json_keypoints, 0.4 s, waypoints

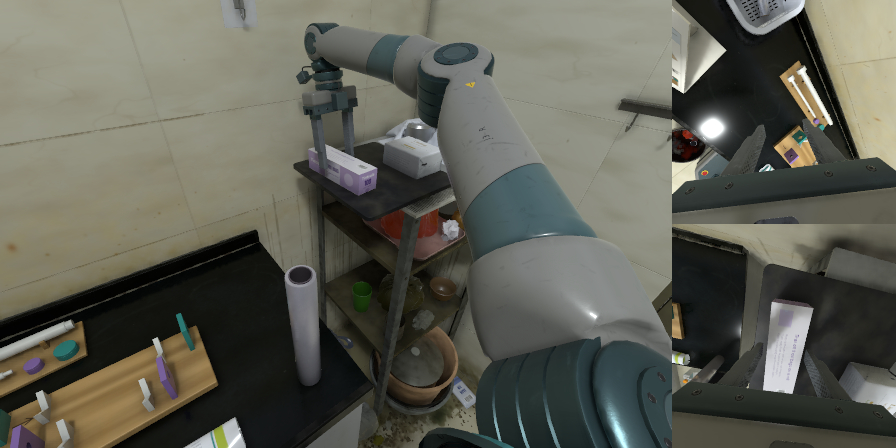R 670 -536 1070, -17 0 -99, -3 -100 0, 77. L 628 478 1056, 28 -29 -92, 80 -46 39, 70. Base. Head -41 35. Camera 122 -57 1384, 61 -53 -58, -65 -76 0
{"right": {"points": [690.2, -536.1, 1188.3, 670.9, -487.6, 1070.0, 668.3, -584.1, 1070.2]}, "left": {"points": [594.5, 512.5, 1166.1, 663.7, 457.4, 1073.5, 592.1, 498.9, 1038.8]}, "base": [0.0, 0.0, 0.000], "head": [-0.714, 0.616]}

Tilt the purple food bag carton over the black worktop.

{"right": {"points": [687.5, -536.2, 1161.9, 668.0, -487.0, 1043.9, 666.2, -583.5, 1043.4]}, "left": {"points": [594.2, 512.5, 1166.1, 663.4, 458.7, 1072.8, 592.0, 499.4, 1038.8]}, "base": [-0.2, -0.2, 0.000]}
